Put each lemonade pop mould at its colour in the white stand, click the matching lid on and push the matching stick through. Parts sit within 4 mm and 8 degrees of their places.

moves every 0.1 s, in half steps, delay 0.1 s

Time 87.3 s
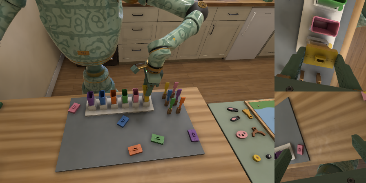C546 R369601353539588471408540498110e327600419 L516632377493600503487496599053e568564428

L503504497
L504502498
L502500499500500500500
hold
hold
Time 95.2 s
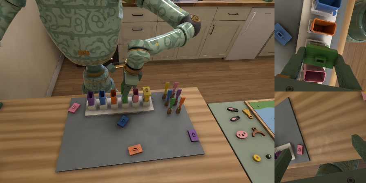C546 R369601353539588471408540498110e327599419 L490627372475596511491486599053e559571414

L510516502
L507518501
L501514502
L496508502
L492504501
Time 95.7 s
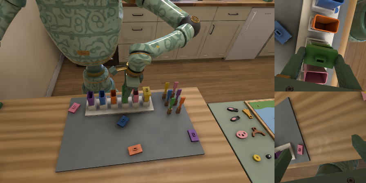C546 R369601353539588471408540498110e327600419 L491630373475596511491486599053e559573415

L494500505
L496500506498500496500
L496502506493498485500
L497504503489498474500
L496506502488498468500
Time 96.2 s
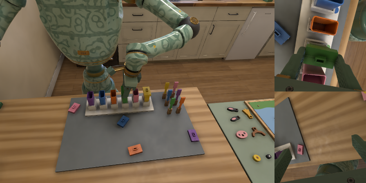C546 R369601353539588471408540498110e327599419 L490631374482598507489491599053e557573413

L500506500488498468500
L502506499492500482500
L504506498
hold
L502500499500500500500
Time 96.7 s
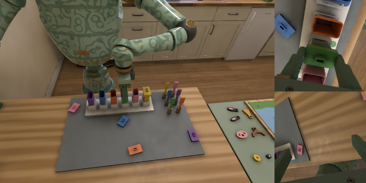C546 R369601353539588471408540498110e327599419 L490633373499600500488500599053e554574409

hold
hold
L501508502500500500490
L501516502
L499518503
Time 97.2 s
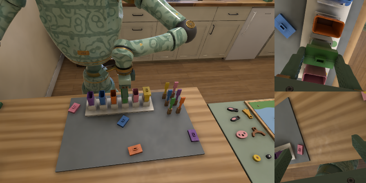C546 R369601353539588471408540498110e327599419 L490633373500600499487500599053e554574409

L499524503
hold
hold
L499512503
L499500503
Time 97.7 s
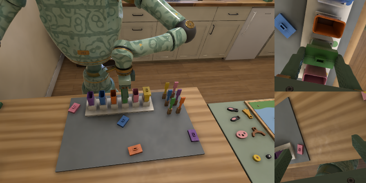C546 R369601353539588471408540498110e327600419 L491634373500600499488501599053e554574409

L499498503
hold
hold
hold
L498500501500500500513
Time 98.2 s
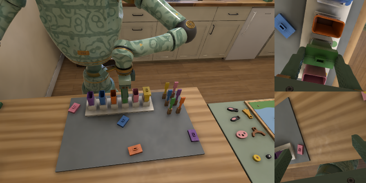C546 R369601353539588471408540498110e327599419 L490634373500600500487500599053e554574409

hold
hold
hold
L500496500
L500486500
L502470499
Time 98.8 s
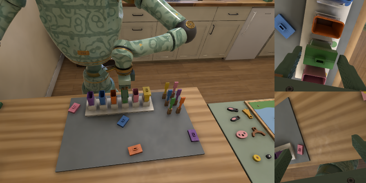C546 R369601353539588471408540498110e327599419 L490633373500600500487500599066e554574408

L503452488500508500500
L506444473500518500503
L512460449500534500500
L518480426500550500500
L522492411500562500500
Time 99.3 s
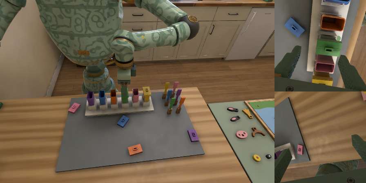C546 R369601353539588471408540498110e327599419 L492622365500600500507500600069e553569404

L522498402500568500504
L523506400500568500500e457524467
L524516397498570501500
L525538399497570499500
L526560401497568499500
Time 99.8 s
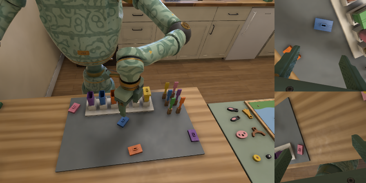C546 R369601353539588471408540498110e327599419 L498624337499600501565500576073e540574394

L524576406497564499500
L519580419497556499500
L514562443497542499500
L510538465495526498500
L508518483495512498500
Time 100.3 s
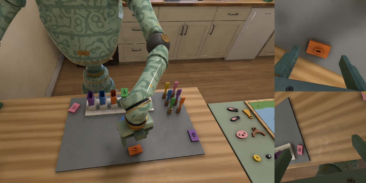C546 R369601352539588471408540499110e327599419 L503641316499600502594500534073e521578385

hold
hold
hold
hold
L498510501
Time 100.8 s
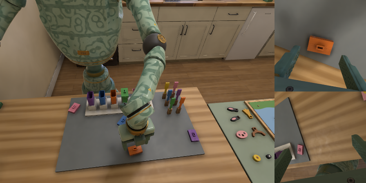C546 R369601353539588471408540498110e327599419 L504643315500600500595500532073e520579385

L498524501500502500500
L499542503
L501552502
L501544502
L500528500
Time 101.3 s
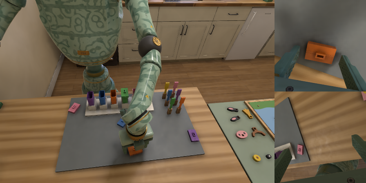C546 R369601353539588471408540498110e327600419 L504654315500600501595500531073e515581385

L500514500
hold
hold
L501498502498500501473
hold
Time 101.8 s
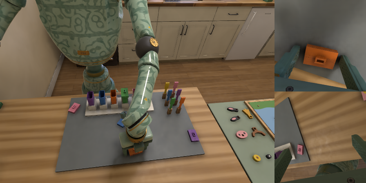C546 R369601353539588471408540498110e327599419 L503655315499600500595501531071e514582385

hold
hold
L500496500
L500486500
L498470501500500500504
L496442511502494499500
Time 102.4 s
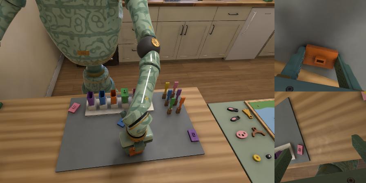C546 R369601353539588471408540498110e327600419 L503652315499600499595501531053e516581385

L492416521504484498500
L482402543507472501500e559478513
L472402561512458501500e559472515
L467422574513450501500
L464446582514444502500
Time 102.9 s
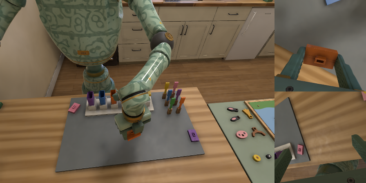C546 R369601353539588471408540498110e327600419 L498629328499600505581498558053e532576390

L463472584515442504500
L461490585516442506500
L461498583514442507500
L460498581512442508500
L458498582513442510500
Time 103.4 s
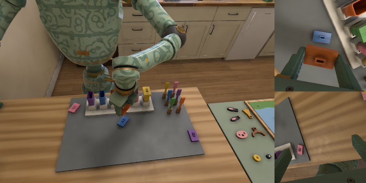C546 R369601353539588471408540498110e327600419 L489625348491599513545493589053e543574397

L457500580511442510500
L462500576509444509500
L466498566507452510500
L473498547506466508500
L483500530504478505500
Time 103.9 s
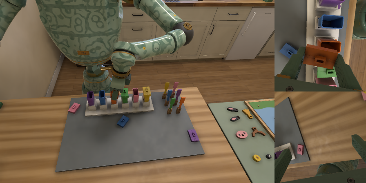C546 R369601353539588471408540498110e327600419 L479625368476596512498488599053e551575405

L493504514502488504500
L498510505501496502500
hold
hold
hold
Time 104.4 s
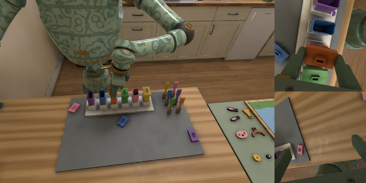C546 R369601353539588471408540498110e327600419 L477626371473596511491486599053e552576406

L504510500
L509518500499500498500
L506518499
L500514500
L495508502
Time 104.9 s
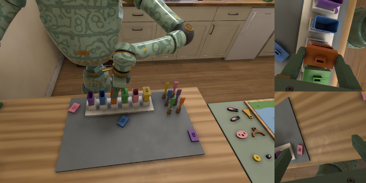C546 R369601353539588471408540498110e327600419 L478630371474596511491486599053e551577407

L493504503
L494500505
L496500506498498496500
L496502506493498484500
L497506503488498473500
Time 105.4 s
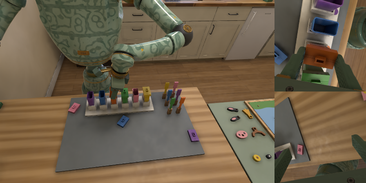C546 R369601353539588471408540498110e327600419 L477631372477597509490488599053e550578406

L496506502488498468500
L500506500489500470500
L504506498492500482500
L504504498
L504502498
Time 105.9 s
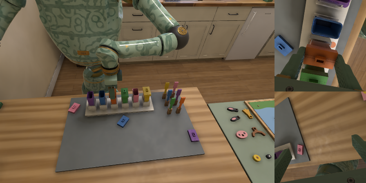C546 R369601353539588471408540498110e327600419 L477633371499600499487500599053e545577400

hold
hold
hold
L498508501500500500490
L500516500
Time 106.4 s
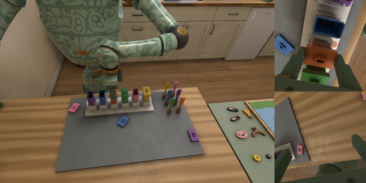C546 R369601353539588471408540498110e327599419 L477633371499600499487500599053e545577400

L501520502
L501524502
L500524500
L498522501
L498512501
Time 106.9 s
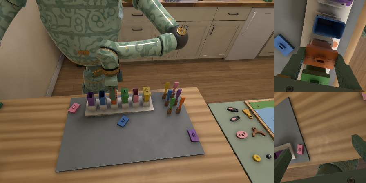C546 R369601353539588471408540498110e327600419 L477634371500600499487501599053e544578400

L500502500
L500498500
hold
hold
hold
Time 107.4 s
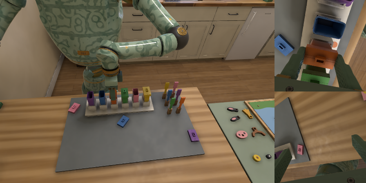C546 R369601353539588471408540498110e327600419 L477634371499600500487500599053e545577400

L499500503500500500513
hold
hold
L500498500
L500496500
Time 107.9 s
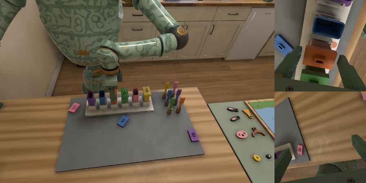C546 R369601353539588471408540498110e327599419 L477634371499600500487500599066e545577400

L500486500
L501472497
L505454491500506504500
L513444479500516509500
L523458459500532515500e520490515
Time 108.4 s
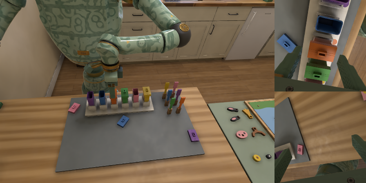C546 R369601353539588471408540498110e327600419 L479624369496600499493500600066e547572399

L533480441503544521500e516508521
L542498431504554524500
L543512428505556526500
L537536440506550524500
L530558454506540517500
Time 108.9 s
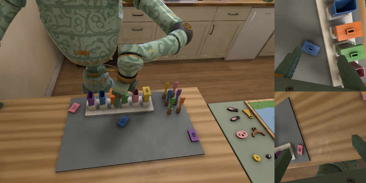C546 R369601353539588471408540498110e327600419 L488625351476596511539499592066e547576402

L521574473502524510500
L509578490500510504500
L504560498
L501538502
L500518500499500498500
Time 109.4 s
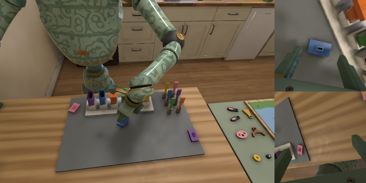C546 R369601353539588471408540498110e327599419 L491642347472595516550500587066e542584402

hold
hold
hold
L497510503
L495522504498502501500
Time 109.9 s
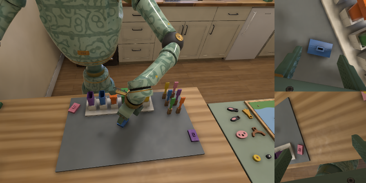C546 R369601353539588471408540498110e327599419 L491643347473595516550500587066e541585402

L494538505
L494550505
L495544504
L497530503
L499514503
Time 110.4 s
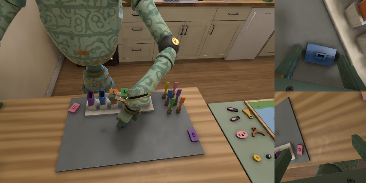C546 R369601353539588471408540498110e327600419 L489654348473595516550500586066e538590403

hold
hold
L500500500500500500480
hold
hold
hold
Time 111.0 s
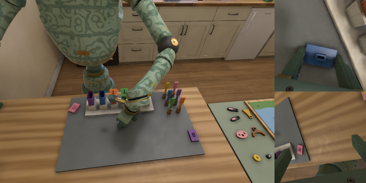C546 R369601353539588471408540498110e327600419 L489655348473595515550500586052e538590403

L498490501
L500478500
L501456502500500500504
L501428502
L494406505503496501500
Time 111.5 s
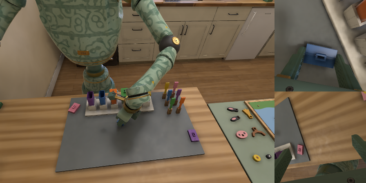C546 R369601353539588471408540498110e327600419 L489647349473595515550501586053e541586403

L484396514506488504500
L467402528510476507500
L444422547516460512500
L427448561519448518500
L416472566519442522500
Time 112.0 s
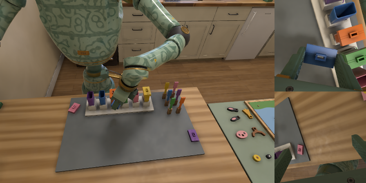C546 R369601353539588471408540498110e327600419 L480623356463592515529496596053e549577404

L424490560516446521500
L443504545512458517500
L463514530508472512500
L482522514
L495520504501496502500
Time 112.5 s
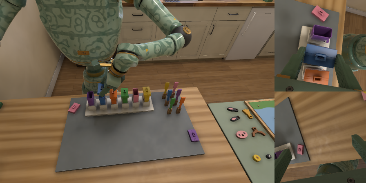C546 R369601353539588471408540498110e327600419 L465623369446584507492486599053e551582411

hold
hold
hold
L505508502500504500500
L510518502498506501500
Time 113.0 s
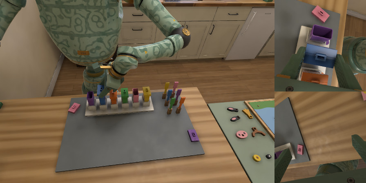C546 R369601353539588471408540498110e327599419 L465626369446584507491486599053e551583411

L508518503
L501514502
L496508502
L493504503
L494500505
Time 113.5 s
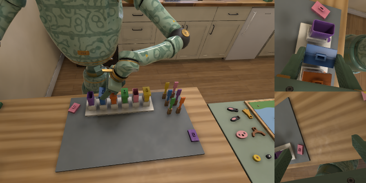C546 R369601353539588471408540498110e327600419 L465630369446584507493487599053e550585413

L494500507498500496500
L496502506495500485500
L497504503490498474500
L496506502485498467500
L498506501486500469500
